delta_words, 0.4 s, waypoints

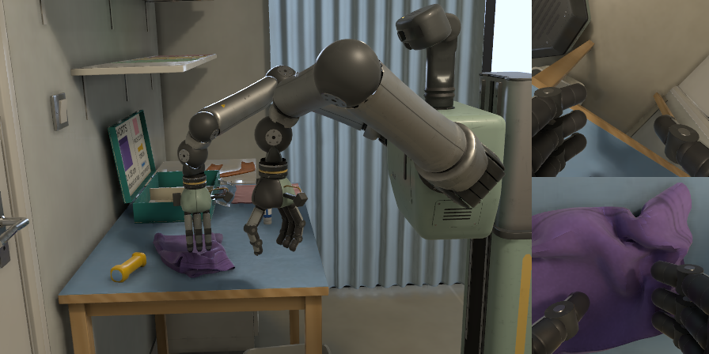R -190 505 1372, 1 100 0, 16 0 -99, 49, tips 0 -34 145, 23 33 146, 0 33 146, -23 33 146. L 2 420 1110, -3 100 0, -82 -3 -57, 54, tips 0 37 145, 23 -35 147, 0 -35 147, -23 -35 147. Base. Camera 1352, -1 24 97, 100 3 0

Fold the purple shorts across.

R left 11 away 27 tipaway 0 open 3t500498500i500502500m500501500r500502500 L right 0 tipaway 0 close 1t500500500i500500500m500500500r500500500 B500500500
